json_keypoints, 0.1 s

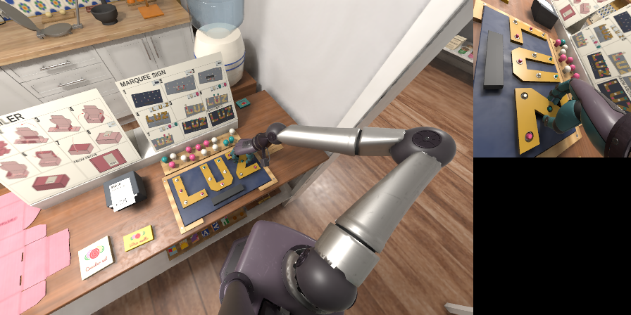R 365 334 38, 2 2 -100, -28 96 1, 30, tips 15 23 124, 24 68 125, 6 69 125, -10 42 56, -22 42 51. Base. Camera 3 184 718, 46 23 -86, 44 -90 0
{"arm": {"points": [362.6, 332.0, 157.6, 372.0, 309.9, 37.3, 357.9, 358.2, 37.9], "thumb": [14.9, 23.3, 124.1], "index": [24.3, 68.5, 125.3], "middle": [6.0, 68.7, 125.1], "ring": [-10.4, 42.0, 56.1], "little": [-21.9, 41.7, 50.5]}, "base": [0.0, 0.0, 0.000]}

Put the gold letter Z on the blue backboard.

{"arm": {"points": [363.1, 331.6, 154.8, 370.4, 316.5, 34.6, 360.5, 350.7, 35.0], "thumb": [17.1, 48.8, 116.5], "index": [22.3, 55.8, 122.3], "middle": [5.5, 56.6, 120.9], "ring": [-10.7, 42.2, 56.0], "little": [-21.2, 41.0, 51.1]}, "base": [-0.1, 0.1, 0.000]}
